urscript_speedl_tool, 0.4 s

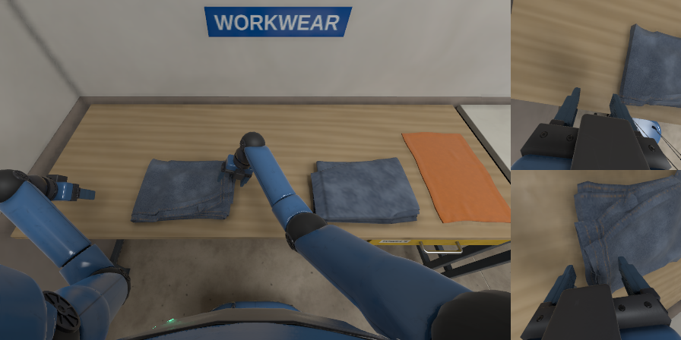R -92 755 483, -38 93 0, -93 -38 0, 80. L -551 650 360, 0 91 41, 100 0 0, 57. Base. Head 0 55. Camera 1620, 0 82 57, 100 0 0

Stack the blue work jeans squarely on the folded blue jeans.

speedl(in_tool([0.000, 0.002, 0.059, 0.00, 0.00, 0.00]), a=5) # right
rq_move(38) # right
speedl(in_tool([0.000, 0.000, 0.000, 0.00, 0.00, 0.00]), a=5) # left
rq_move(101) # left
set_base([0.000, 0.000, 0.000])
set_head([0.00, 0.00])
